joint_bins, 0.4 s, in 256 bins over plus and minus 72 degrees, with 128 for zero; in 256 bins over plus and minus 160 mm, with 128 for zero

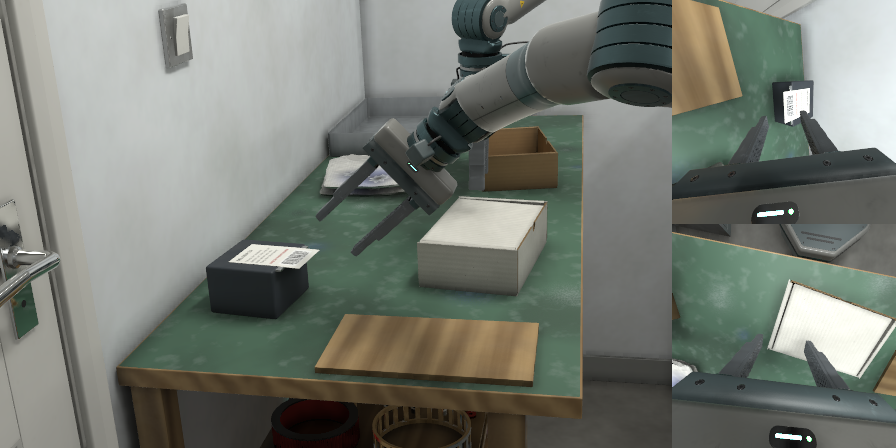R joints 126 21 -125 91 -58 73 53, 640 -128 123, 3 -3 -100, -2 100 -3, 78. L joints 119 28 -124 99 -119 49 -4, 807 150 122, 74 -6 -67, 68 0 74, 60. Torso joints 523. Base. Camera 499 1318 543, 25 -91 -32, -97 -24 -7

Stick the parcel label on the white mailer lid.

127 128 127 124 132 129 133 155 125 129 129 123 124 122 122 119 128 128 128 128
